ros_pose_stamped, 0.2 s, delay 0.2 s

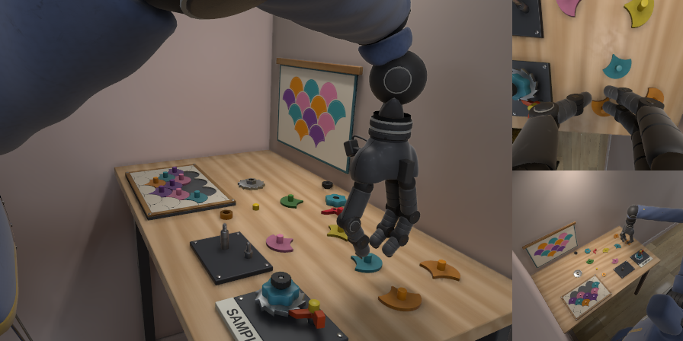R 690 -480 81, 0 2 -100, 100 -8 -1, 19, tips 0 -22 177, 15 20 178, -15 20 178. Base. Camera 224 -878 395, 49 81 -32, 86 -51 2
pose: {position: {x: 0.6898, y: -0.4799, z: 0.0813}, orientation: {x: -0.733, y: -0.680, z: -0.006, w: 0.009}}
gripper: {position: 0.0190}
thumb: {thumb_x: 0.0000, thumb_y: -0.0217, thumb_z: 0.1766}
index: {index_x: 0.0152, index_y: 0.0195, index_z: 0.1777}
middle: {middle_x: -0.0152, middle_y: 0.0202, middle_z: 0.1778}
base: {forward: 0.0000, left: 0.0000, turn_left: 0.000}

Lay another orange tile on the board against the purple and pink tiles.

pose: {position: {x: 0.7007, y: -0.5444, z: 0.0636}, orientation: {x: -0.778, y: -0.628, z: -0.003, w: -0.001}}
gripper: {position: 0.0191}
index: {index_x: 0.0152, index_y: 0.0196, index_z: 0.1777}
middle: {middle_x: -0.0152, middle_y: 0.0203, middle_z: 0.1777}
